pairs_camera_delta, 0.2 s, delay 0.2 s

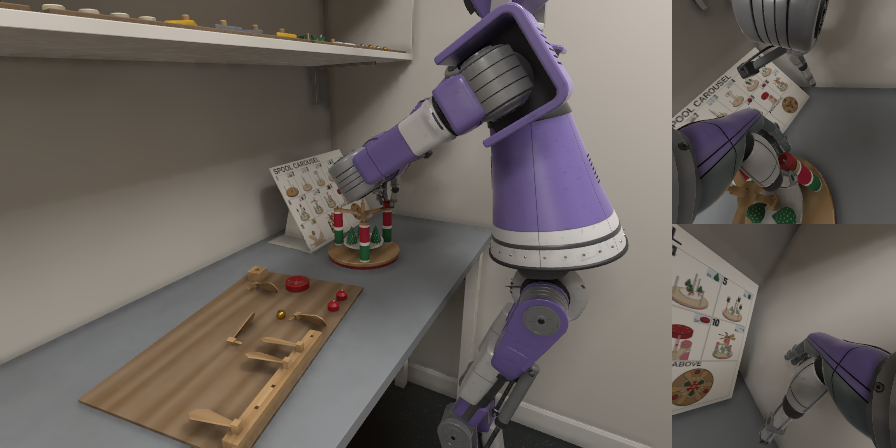R 198 -168 1455, -1 72 69, -13 -69 71, 96, tips 15 -12 123, 21 106 124, 4 106 125, -13 107 122. L 161 -70 1222, 5 93 37, 46 31 -84, 30, tips 15 -24 124, 24 -69 125, 6 -69 125, -10 -40 65. Base. Camera 501, -4 -94 -33

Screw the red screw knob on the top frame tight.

R: position x=+0 y=+0 z=+0 thumb thumb_x=+0 thumb_y=+0 thumb_z=+0 index index_x=+0 index_y=+0 index_z=+0 ring ring_x=+0 ring_y=+0 ring_z=+0 | L: position x=-1 y=+1 z=+0 rotation rx=-0.5 ry=-1.1 rz=+0.2 grip=-3 thumb thumb_x=+0 thumb_y=-3 thumb_z=+0 index index_x=+0 index_y=+2 index_z=+0 middle middle_x=+0 middle_y=+3 middle_z=+0 ring ring_x=+0 ring_y=+0 ring_z=+1 | base forward=+0 left=+0 turn_left=+0.0
